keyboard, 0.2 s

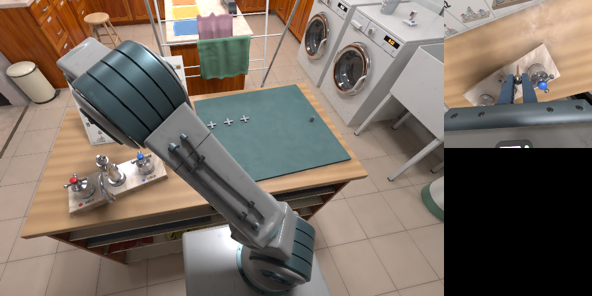R -324 515 433, 0 100 1, 100 0 -4, 12. Base. Camera 680, 0 80 59, 100 0 0

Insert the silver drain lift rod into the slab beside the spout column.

> a35 f1 s30 q1 x12
